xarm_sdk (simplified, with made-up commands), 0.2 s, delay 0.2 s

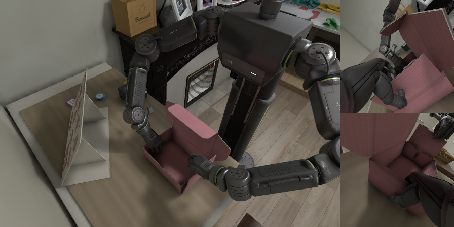R 484 -115 29, -22 -7 -97, -4 100 -7, 4, tips 13 32 104, 14 48 104, 3 48 104, -11 48 102, -23 48 92. L 497 112 139, 1 -36 -93, -1 93 -36, 26, tips 13 -12 91, 13 -66 91, 5 -37 62, -8 -34 56, -18 -33 50. Base. Camera 824 305 824, -48 -49 -73, -73 69 2
right.set_servo_cartesian([484.1, -115.2, 29.1, -176.1, -12.6, -178.4])
right.set_gripper_position(40)
right.move_thumb(13.0, 31.8, 103.8)
right.move_index(13.9, 47.9, 104.2)
right.move_middle(3.1, 48.4, 104.1)
right.move_ring(-10.8, 47.8, 102.4)
right.move_little(-22.8, 47.9, 91.5)
left.set_servo_cartesian([497.2, 111.8, 139.3, -159.2, 0.4, -179.2])
left.set_gripper_position(278)
left.move_thumb(13.1, -12.2, 90.7)
left.move_index(13.3, -65.8, 91.1)
left.move_middle(5.5, -36.6, 62.2)
left.move_ring(-8.3, -33.8, 55.7)
left.move_little(-17.9, -32.9, 50.2)
base.move(0.0, 0.0, 0.0)

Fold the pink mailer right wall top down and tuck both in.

right.set_servo_cartesian([483.5, -115.3, 26.2, -175.8, -13.6, -178.4])
right.set_gripper_position(0)
right.move_thumb(15.5, 58.0, 90.6)
right.move_index(16.8, 32.2, 97.7)
right.move_middle(3.6, 42.8, 101.5)
right.move_ring(-10.4, 45.0, 101.4)
right.move_little(-22.6, 48.4, 91.5)
left.set_servo_cartesian([497.7, 195.9, 153.4, -161.6, 0.1, -173.9])
left.set_gripper_position(267)
left.move_thumb(15.3, -13.9, 90.0)
left.move_index(13.3, -65.9, 91.2)
left.move_middle(5.7, -36.6, 62.3)
left.move_ring(-8.3, -33.5, 55.5)
left.move_little(-17.3, -32.9, 50.2)
